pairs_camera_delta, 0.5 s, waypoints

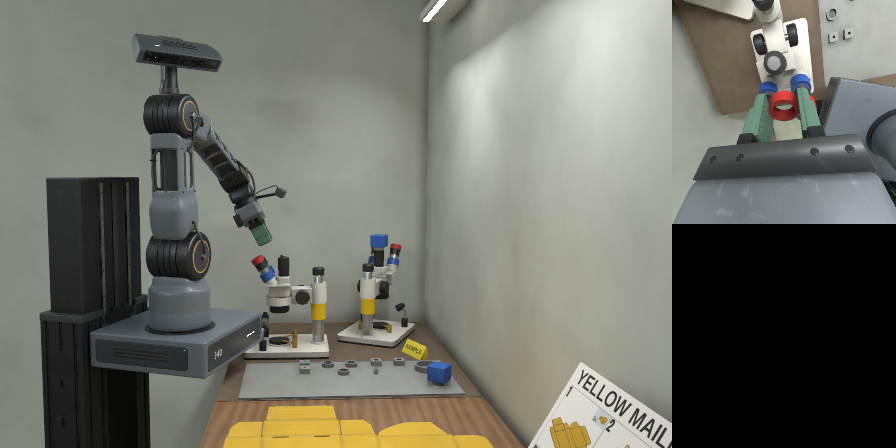R -198 41 1670, 44 90 9, 4 8 -100, 32. Base. Camera 1306, 1 -100 -9

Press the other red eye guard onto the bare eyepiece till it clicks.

position x=-31 y=+33 z=+36 rotation rx=+0.5 ry=-2.8 rz=-4.8 grip=-32 | base forward=+0 left=+0 turn_left=+0.0
